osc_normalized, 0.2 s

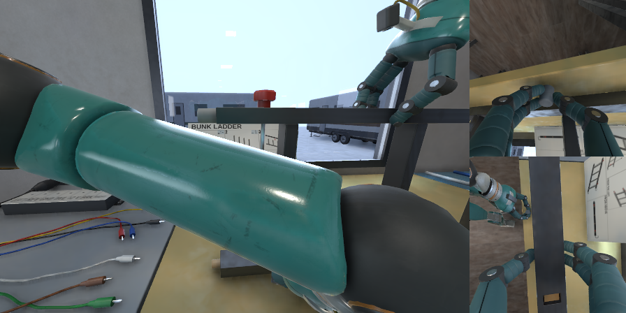R 476 -252 300, 10 26 -96, 99 8 12, 36, tips 0 -25 145, 12 28 146, -12 27 146. L 401 -117 23, 52 -13 -84, 24 97 0, 12, tips 0 15 144, 12 -13 146, -12 -16 146. Base. Head 0 14. Camera 201 0 294, 97 0 -24, 0 -100 0

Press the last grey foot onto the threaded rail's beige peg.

[0.000, 0.000, 0.000, 0.000, 0.000, 0.000, 0.67, 0.000, 0.000, 0.000, 0.000, 0.000, 0.000, 0.000, 0.000, 0.000, 0.000, 0.000, 0.000, 0.000, 0.000, 0.000, 1.00, 0.000, 0.000, 0.000, 0.000, 0.000, 0.000, 0.000, 0.000, 0.000, 0.000, 0.000, 0.000, 0.000, 0.000]
